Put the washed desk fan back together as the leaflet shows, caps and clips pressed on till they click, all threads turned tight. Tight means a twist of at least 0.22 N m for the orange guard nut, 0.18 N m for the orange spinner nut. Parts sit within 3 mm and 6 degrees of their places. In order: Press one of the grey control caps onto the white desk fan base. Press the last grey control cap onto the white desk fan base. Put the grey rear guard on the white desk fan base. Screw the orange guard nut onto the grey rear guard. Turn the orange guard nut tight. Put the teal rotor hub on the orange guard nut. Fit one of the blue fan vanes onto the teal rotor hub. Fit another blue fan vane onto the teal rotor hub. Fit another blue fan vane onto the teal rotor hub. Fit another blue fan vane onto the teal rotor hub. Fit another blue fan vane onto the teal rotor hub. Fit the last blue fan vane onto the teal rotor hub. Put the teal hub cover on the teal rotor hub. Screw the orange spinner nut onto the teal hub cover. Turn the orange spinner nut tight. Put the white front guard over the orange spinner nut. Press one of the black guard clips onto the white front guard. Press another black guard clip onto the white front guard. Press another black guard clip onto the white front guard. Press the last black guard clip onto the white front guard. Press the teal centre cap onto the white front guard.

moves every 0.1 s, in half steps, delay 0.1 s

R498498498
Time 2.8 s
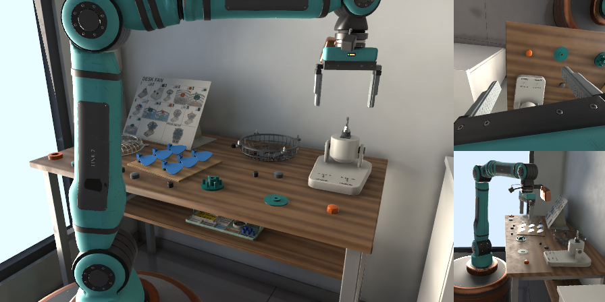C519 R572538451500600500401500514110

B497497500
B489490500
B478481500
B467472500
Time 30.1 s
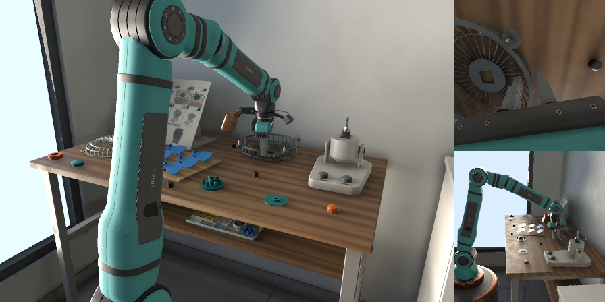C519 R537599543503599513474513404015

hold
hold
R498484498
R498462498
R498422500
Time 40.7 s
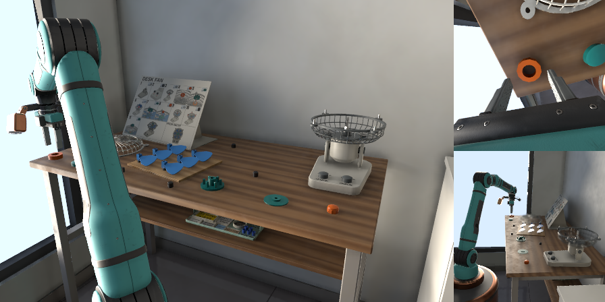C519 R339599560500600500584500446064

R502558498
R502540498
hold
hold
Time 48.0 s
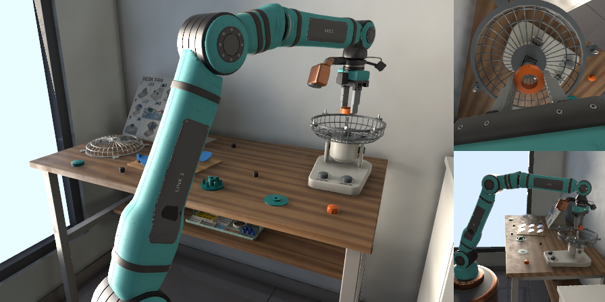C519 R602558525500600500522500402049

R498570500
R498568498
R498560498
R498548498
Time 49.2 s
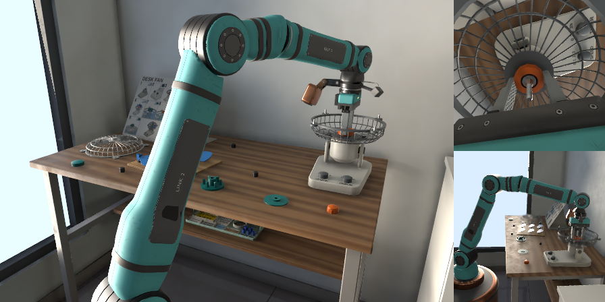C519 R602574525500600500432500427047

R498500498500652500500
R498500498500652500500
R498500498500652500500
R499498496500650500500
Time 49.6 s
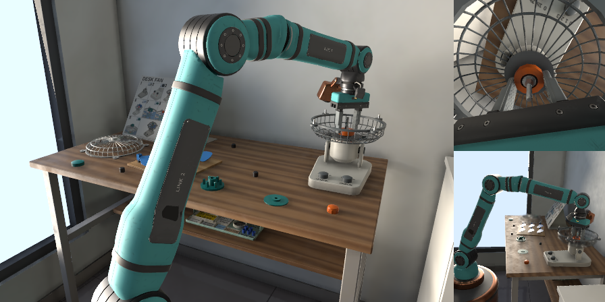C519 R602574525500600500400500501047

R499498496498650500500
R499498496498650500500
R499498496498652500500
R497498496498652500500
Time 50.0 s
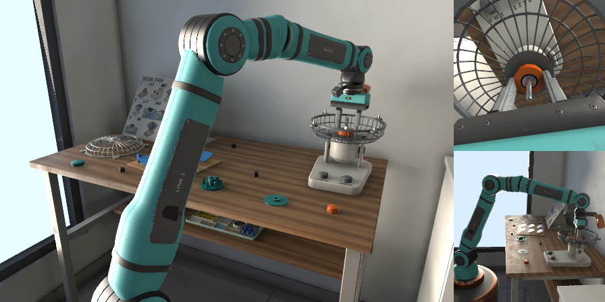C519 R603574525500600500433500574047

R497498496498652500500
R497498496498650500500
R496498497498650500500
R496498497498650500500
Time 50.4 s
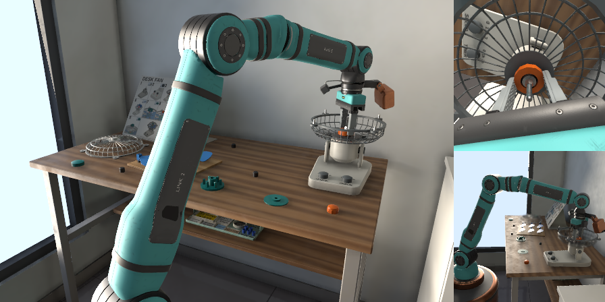C519 R603574525500600500508500600047

R496498497498652500500
R496498497500652500500
R496498497500652502500
R496498497500650502500
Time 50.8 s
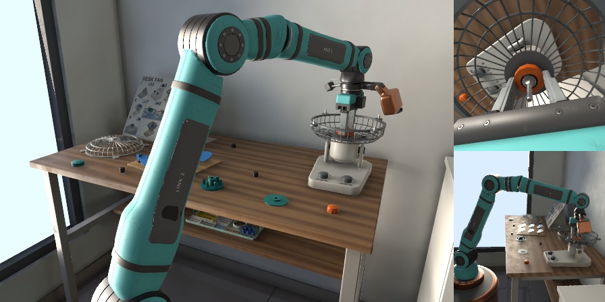C519 R603574525500600500579500561047

R496498497500650502500
R496498497500650502500
R496498499500650502500
R496498499500650502500
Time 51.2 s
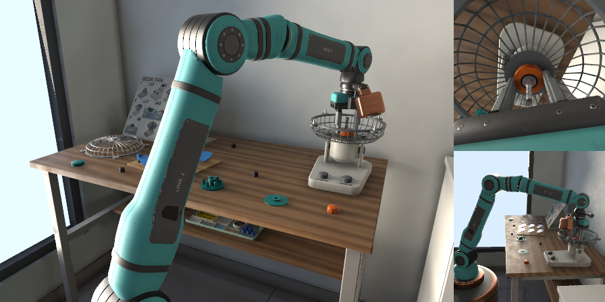C519 R602574524500600500599500484047

R496498499500618502500
R498498500500574500500
hold
hold
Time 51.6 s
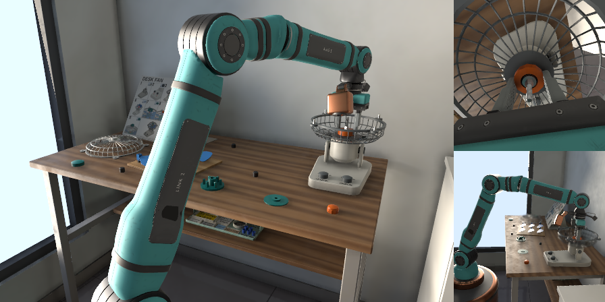C519 R602575524500600500578500437047

hold
hold
R498498498500500500513
hold
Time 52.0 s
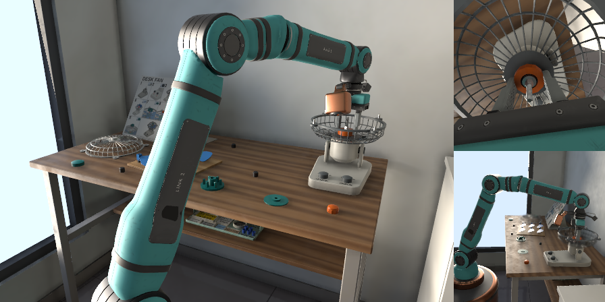C519 R602575525500600500577500436053

hold
hold
R498496498500498500500
R498496500500468500500
R498496500500424500500
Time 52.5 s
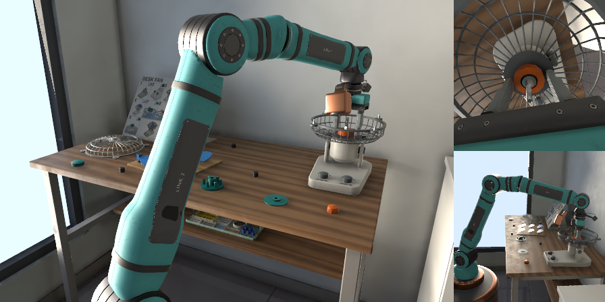C519 R602575524500600499579500438060

R496496499502386500500
R496496497502364500500
R498496498500356500500
R498496498500354500500
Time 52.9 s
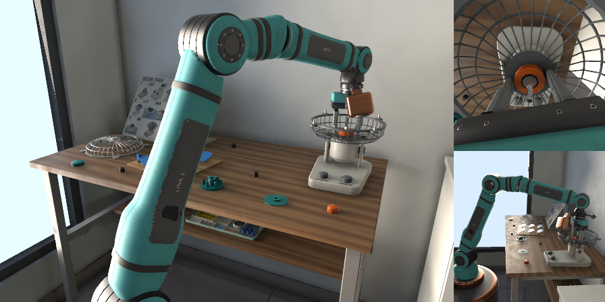C519 R602575524500600500600500500060

R498496498500352500500
R498498498500352500500
R498496498500352498500
R498498500500354498500
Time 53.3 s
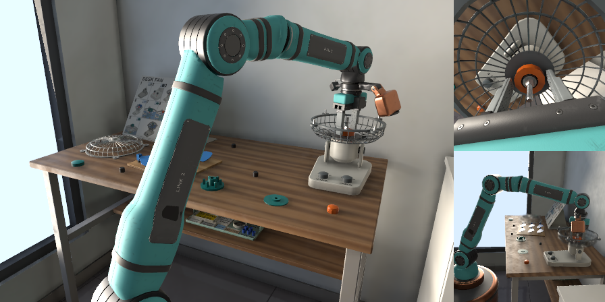C519 R602575524499600500569501572060

R496496499502354500500
R496496497502354500500
R498496498502352500500
R498496498502352500500
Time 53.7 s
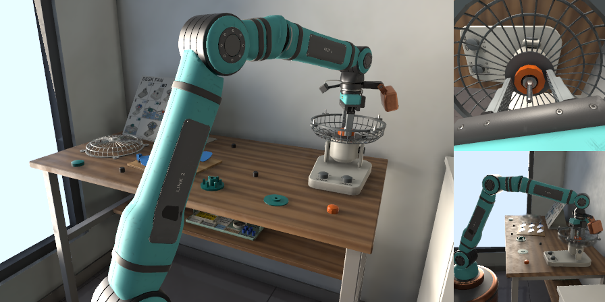C519 R602575524500600500496500600060

R498496498500352500500
R498498498500354500500
R498498498500354500500
R498498500502354500500
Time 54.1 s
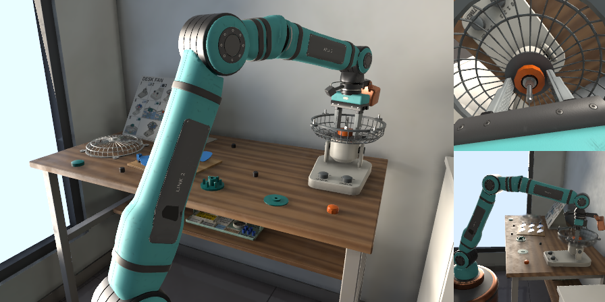C519 R602575524500600499425500566060

R498496500502354500500
R498496498502352500500
R498496498500352500500
R498496498500352500500
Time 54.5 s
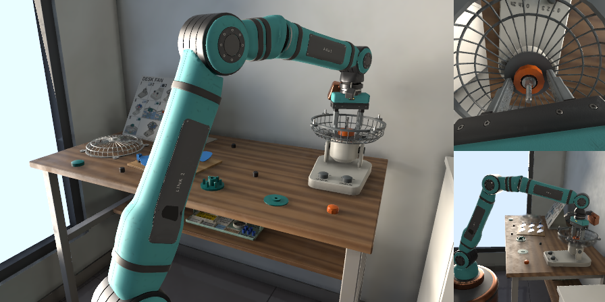C519 R602575524500600500400500492060

R498496500500354500500
R498496500500354502500
R498496498500354502500
R498498498500352500500
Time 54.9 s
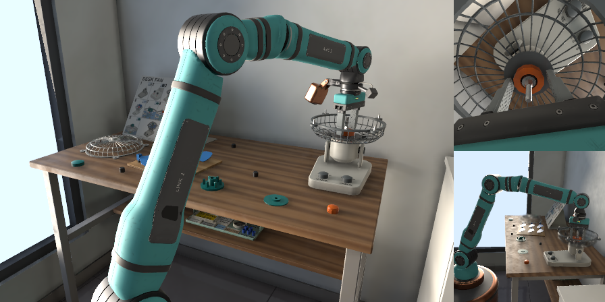C519 R602574525500600500437500422060

R498498498500352500500
R498496498500374500500
R498496500500416500500
hold
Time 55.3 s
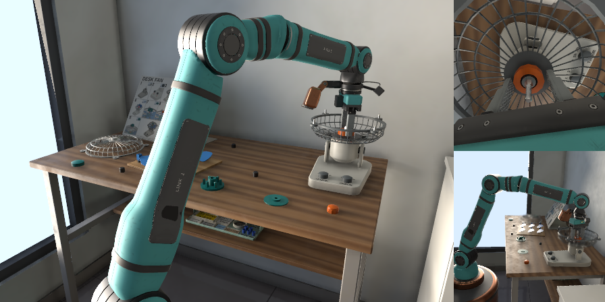C519 R602575524500600500503500400060

hold
hold
hold
hold
R498496498500500500460
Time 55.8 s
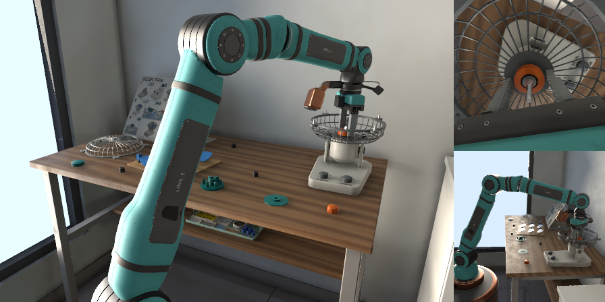C519 R602575525500600500509500400060

R498496498500500500460
R498498498500500500460
R498498498500500500490
R498498498500520500490
R498498498500562500490
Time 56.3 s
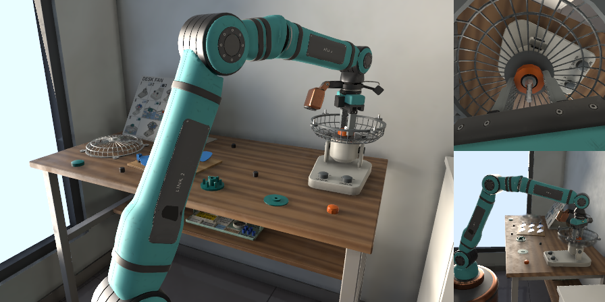C519 R602575525500600500509500400047

R498498498500604500500
R498498498500630500500
R498498498500642500500
R498498498500646500500
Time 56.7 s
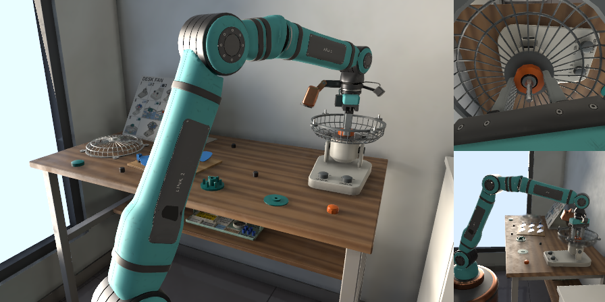C519 R602575525500600500457500410047

R498498498500646500500
R498498498500646500500
R496498497500646500500
R496498497500648500500
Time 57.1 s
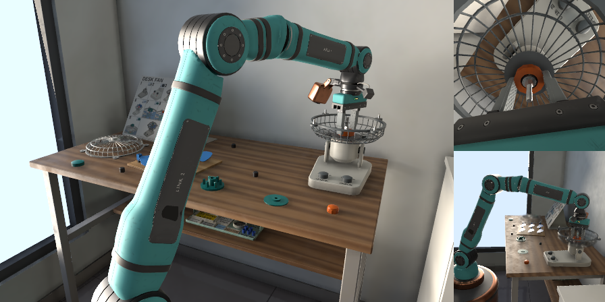C519 R602575525500600500405500468047

R497498496500648500500
R497498496500648500500
R497498496500648500500
R497498496500646500500
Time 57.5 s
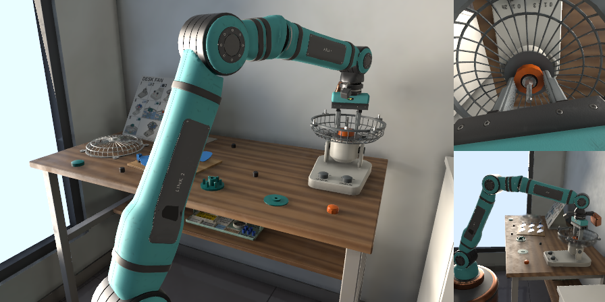C519 R603575525500600500411500546047

R496498497500646500500
R496498497500646500500
R496496497500648500500
R496496497500648500500
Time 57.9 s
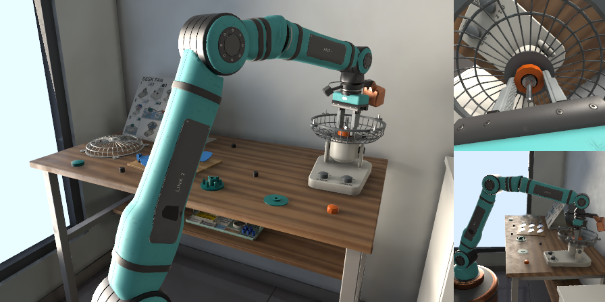C519 R603575525500600500472500596047

R496496497500648500500
R496496497500648500500
R496496497500646500500
R496496497500646500500
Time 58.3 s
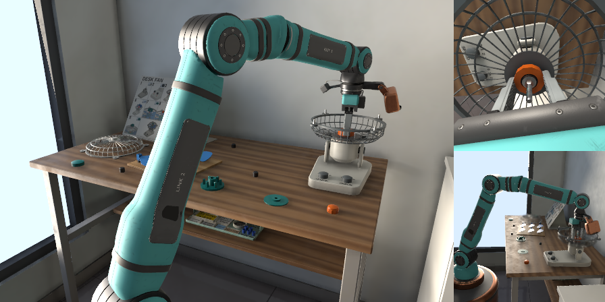C519 R603575525500600500550500587047

R496496497500646500500
R496496497500648500500
R496496497500648500500
R496496497500648500500
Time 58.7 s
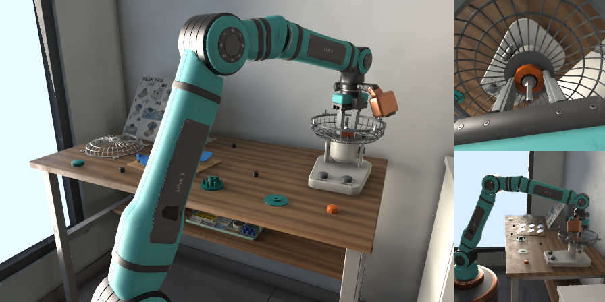C519 R603575525500600500597500524047

R496496497500646500500
R496496497500636500500
R496496497500598500500
R496496497500556500500
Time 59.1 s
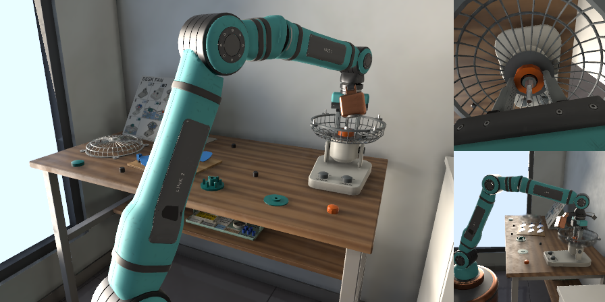C519 R602575525500600500586500449047

hold
hold
hold
hold
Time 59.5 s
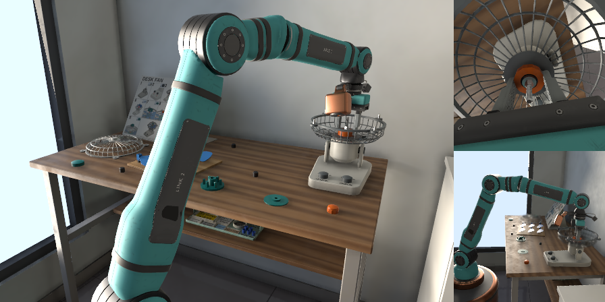C519 R602575525500600500577500436047

R498496498500498500513
hold
hold
hold
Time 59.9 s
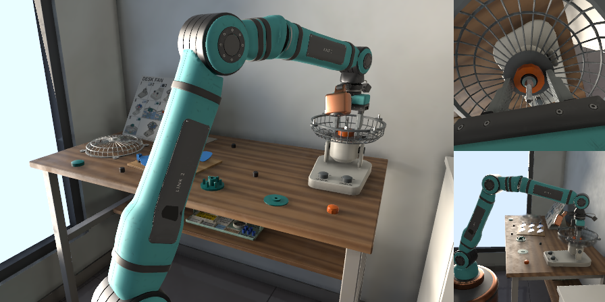C519 R602575524500600500577500436060

R498498500500490500500
R498496500500452500500
R498496500500408500500
R498496498500374500500
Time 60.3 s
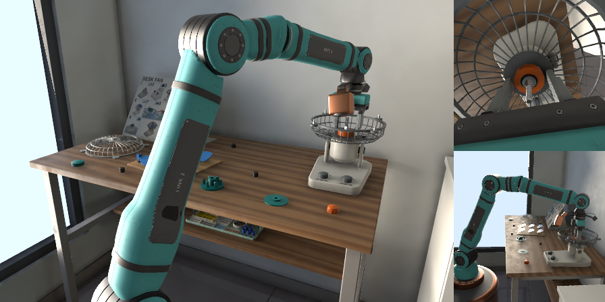C519 R602575525500600500588500453060

R496498497500360500500
R496498497500356500500
R496498499500354500500
R498496500500352500500
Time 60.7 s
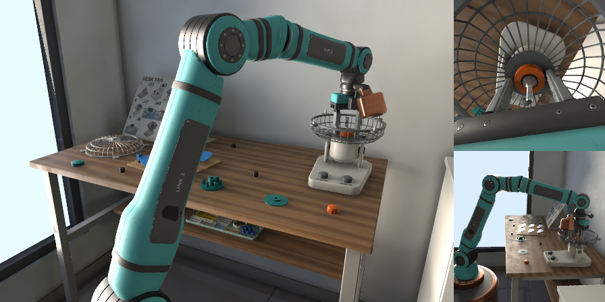C519 R602575524499600500596501528060

R498496498502352498500
R498496498502352498500
R498496498502354500500
R498496498500354500500
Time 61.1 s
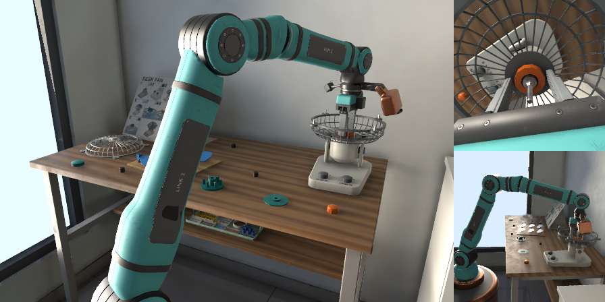C519 R602575524500600500546500589060

R498498500500354500500
R498498498500352500500
R498496498502352500500
R498496498502352500500
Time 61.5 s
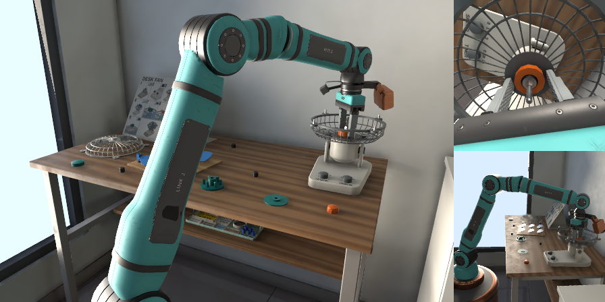C519 R602575525500600499468501595060

R498496498502354500500
R498496498502354500500
R498496500502354500500
R498496500502354500500
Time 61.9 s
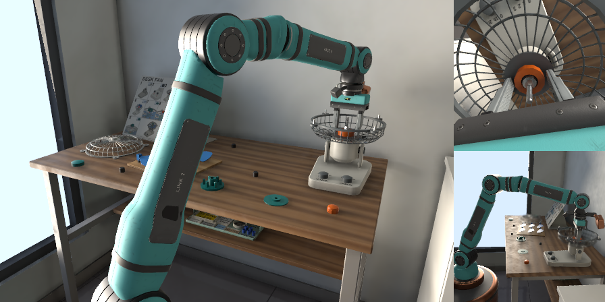C519 R602575525500600500410500543060

R498498498500352500500
R498498498500352500500
R498498498500352500500
R498496498500354500500
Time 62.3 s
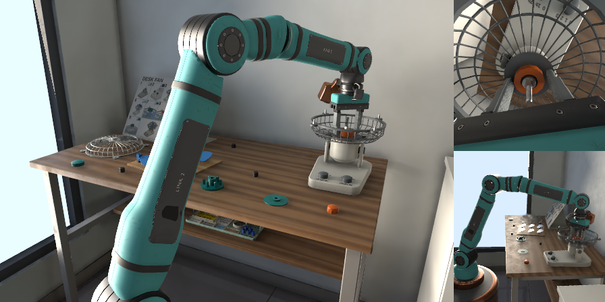C519 R602575525500600500407500464060

R498496498500354500500
R498496498500354500500
R498496500500354502500
R498496500500356502500
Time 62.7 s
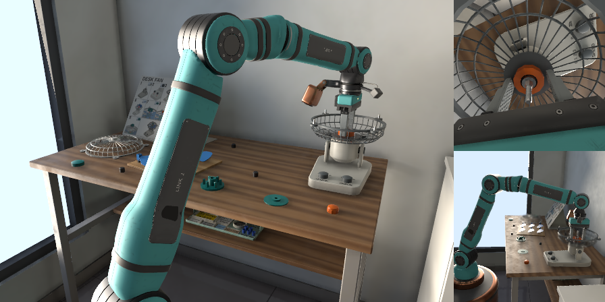C519 R602575524500600500461500408060

R498496500500388500500
R498498498500432500500
hold
hold
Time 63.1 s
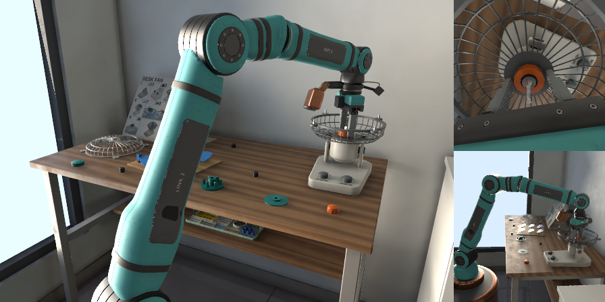C519 R602575524500600500509500400060

hold
hold
R496496499500500500460
R496496499500500500460
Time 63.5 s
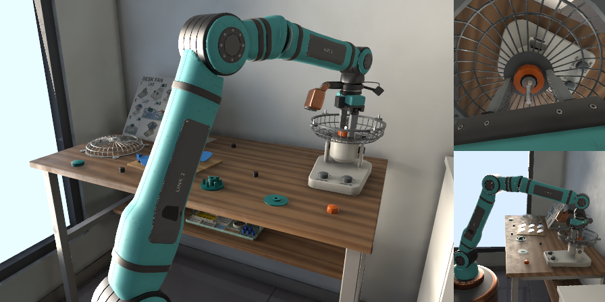C519 R602575525500600500510500400048

R496496497500500500460
R498496498500500500490
R498496498500504500490
R498496498500536500490
R498496498500580500500
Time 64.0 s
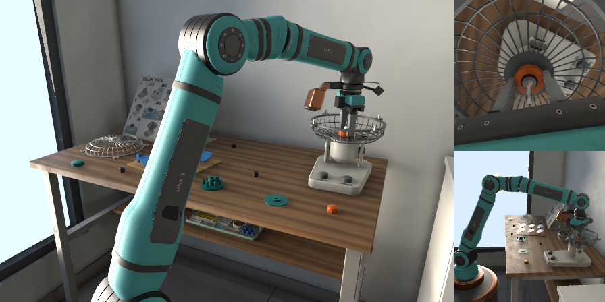C519 R602575525500600500506500400047

R498496498500618500500
R496496497500638500500
R496496497500644500500
R496496497500646500500
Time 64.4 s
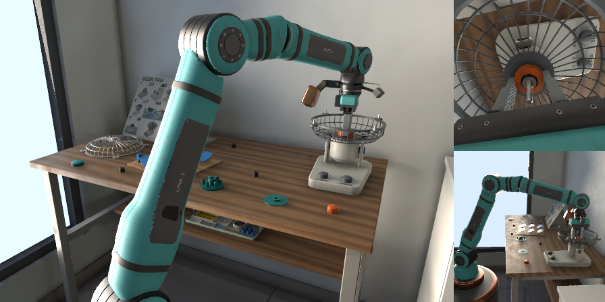C519 R602575525500600500442500419047

R496496497500646500500
R496496497500646500500
R496496497500646500500
R496496497500648500500
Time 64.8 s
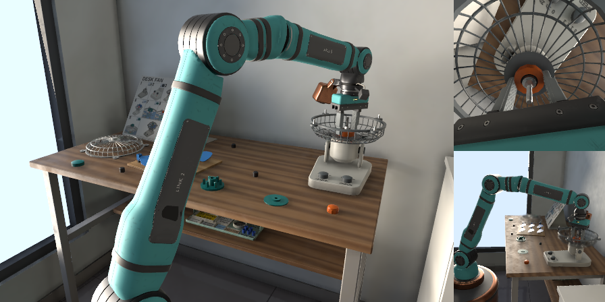C519 R602575525500600500401500485047

R496496497500648500500
R496496497500648500500
R496496497500646500500
R496496497500646500500
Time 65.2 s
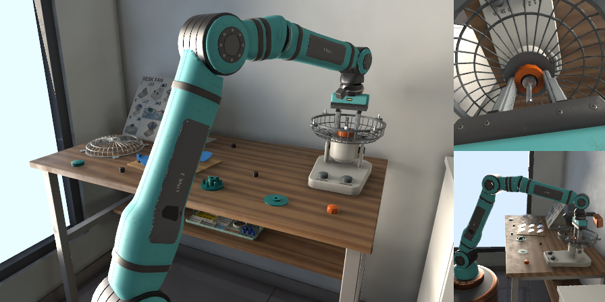C519 R603575525500600500421500561047

R496496497500648500500
R496496497500648500500
R496496497500648500500
R496496497500646500500
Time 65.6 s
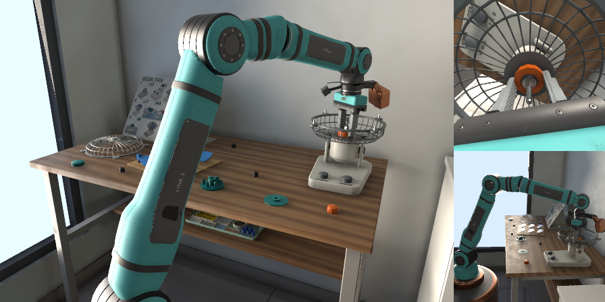C519 R603575525500600500500500600047

R496496497500646500500
R496496497500646500500
R496496497500648500500
R496496497500648500500
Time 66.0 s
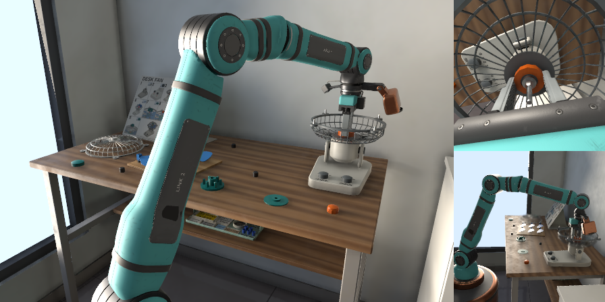C519 R603575525500600500564500577047

R496496497500648500500
R496496497500646500500
R496496497500646500500
R496496497500646500500
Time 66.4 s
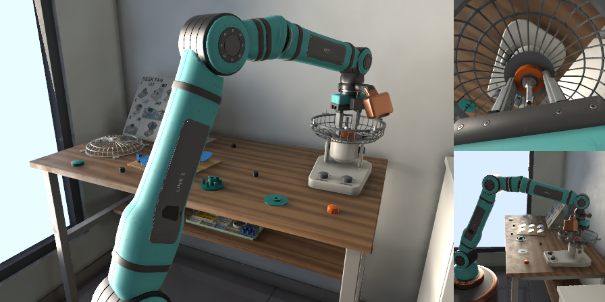C519 R602575525500600500600500507047

R496496497500648500500
R496496497500624500500
R496496497500580500500
R496496497500540500500
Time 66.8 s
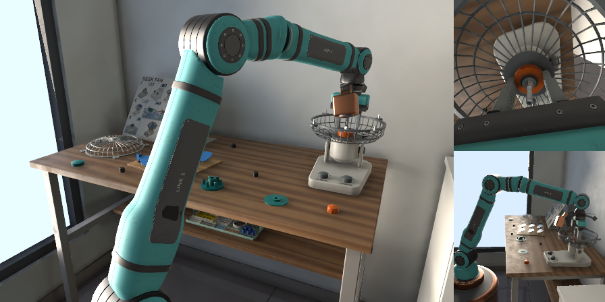C519 R602575525500600500581500441047

hold
hold
hold
hold
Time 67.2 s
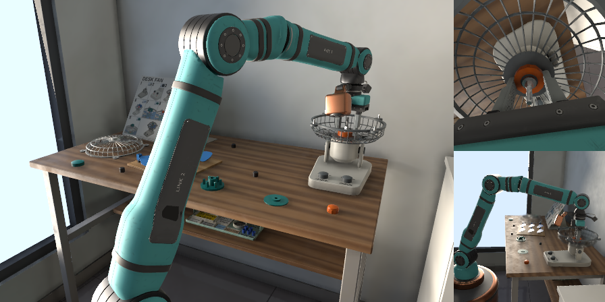C519 R602575525500600500577500436047

R496496497500498500513
hold
hold
R498496500
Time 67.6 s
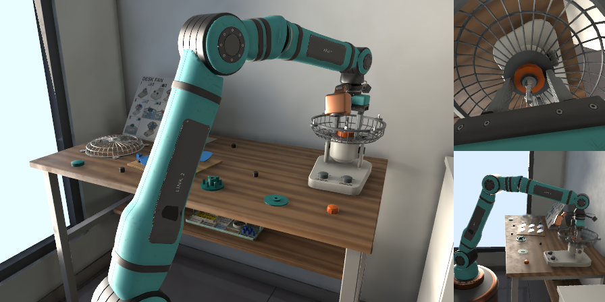C519 R602575524500600500577500436060

R500496500500476500500
R498496500500434500500
R498496498500396500500
R498498498500370500500
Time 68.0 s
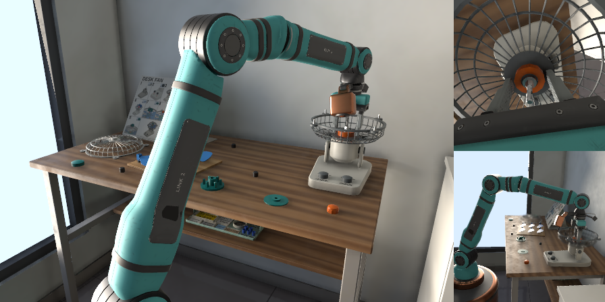C519 R602575525499600500591500459060

R498496498500362500500
R498498500500358500500
R498496500502356498500
R498498500502356498500
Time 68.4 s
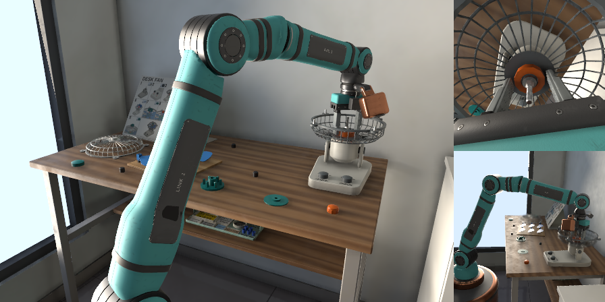C519 R602575525499600499594501533060

R498496498502356500500
R498496498500358500500
R498496498500358500500
R498498498500358498500
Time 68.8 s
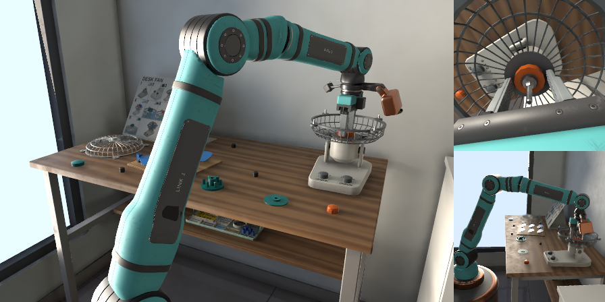C519 R602575525499600499543501590060

R496496497502356498500
R496496497502356500500
R498496498502356500500
R498496498500356500500
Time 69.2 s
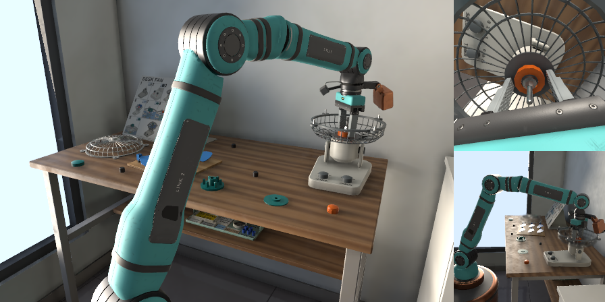C519 R602575524500600500467500594060

R498498500500380500500
R498496500500422500500
hold
R498496498
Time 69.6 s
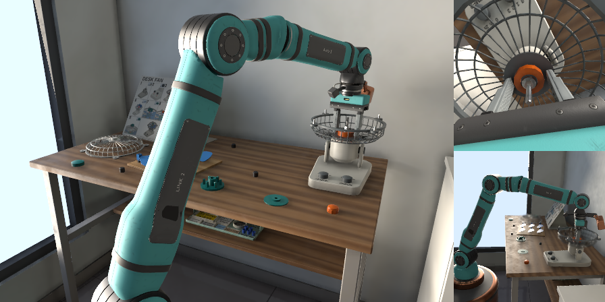C519 R602575525500600499424500565060

hold
hold
hold
R498498498500500500460
R498498498500500500460
